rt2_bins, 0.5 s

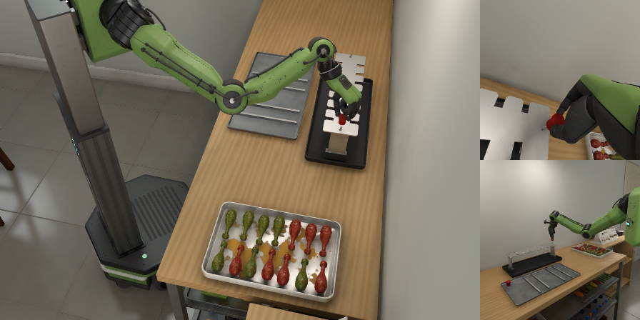R 562 -543 195, -8 -4 -100, 42 -91 1, 10, tips 14 29 124, 15 64 125, 7 45 63, -10 44 55. Base. Camera -243 -1334 1200, 33 58 -74, 87 -50 -1

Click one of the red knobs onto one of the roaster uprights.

0 128 127 112 127 128 129 255 130 128 127 128 128 128 128 128 128 128 128 128 128 128 128
